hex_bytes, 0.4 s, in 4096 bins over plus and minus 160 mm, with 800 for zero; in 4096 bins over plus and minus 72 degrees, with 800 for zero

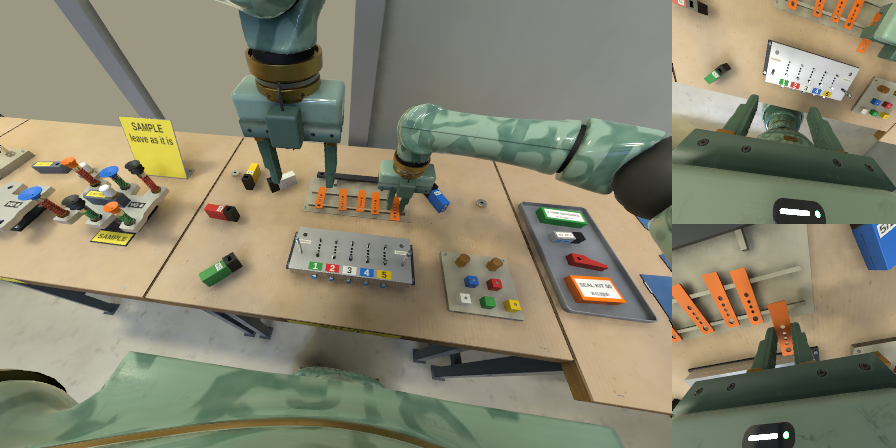R 149 432 363, 0 100 2, 99 0 -13, 21. L -48 226 246, 0 100 -1, 99 0 -10, 68. Base. Camera 496, 0 82 58, 100 0 0

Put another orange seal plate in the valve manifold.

5657916F7800800800FFFB038D4AD48038037DEB8E800800800
